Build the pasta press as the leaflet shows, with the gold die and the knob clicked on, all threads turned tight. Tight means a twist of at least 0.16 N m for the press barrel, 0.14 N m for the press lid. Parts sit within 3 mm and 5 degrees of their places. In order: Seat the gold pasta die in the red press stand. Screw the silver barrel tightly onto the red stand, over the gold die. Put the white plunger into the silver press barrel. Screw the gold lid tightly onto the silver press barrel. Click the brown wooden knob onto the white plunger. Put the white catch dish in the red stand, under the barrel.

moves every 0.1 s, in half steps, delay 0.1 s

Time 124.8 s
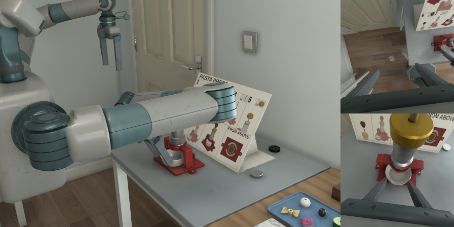C520 R491653541539588525555500416075e530577473 L435584626500600500555500417128e352534622

R518498509502500500500
R511498506502500500497
R504498501502500500490
R500498498500500500505
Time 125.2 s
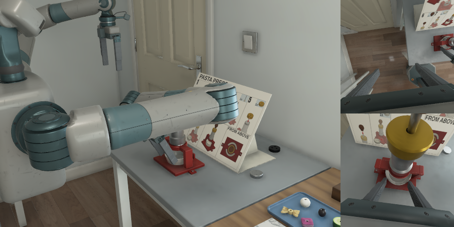C520 R495653544539588526555500416075e531576472 L435584626500600500555500417128e352534622

R500498498500500500509
hold
hold
hold
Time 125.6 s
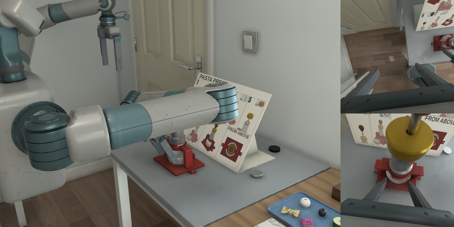C520 R495653544539588526555500416075e531576472 L435584626500600500555500417128e352534622

hold
R497498496500500500520
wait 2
R500498498
R504498501
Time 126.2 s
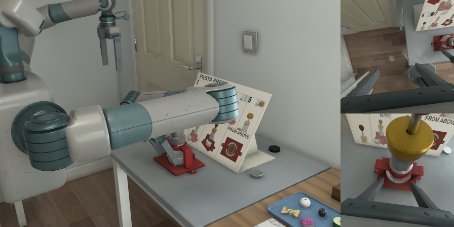C520 R495653544539588526555500416095e531576472 L435584626500600500555500417128e352534622

R514500508
R522500510
R524500512
R520500509
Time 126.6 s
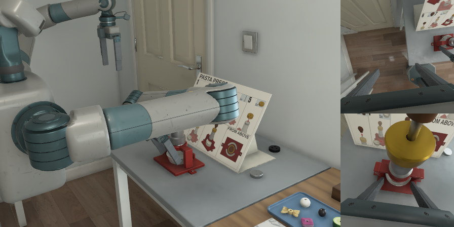C520 R497653546539588526555500416095e531576471 L435584626500600500555500417128e352534622

hold
R511500504502498500497
hold
R507500507502496498497
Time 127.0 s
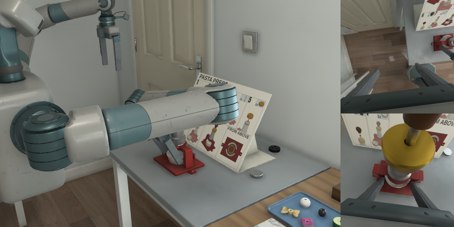C520 R498653546539589524554500416092e531576471 L435584626500600500555500417128e352534622

hold
R507500507504496497497
hold
R505498507504494499497
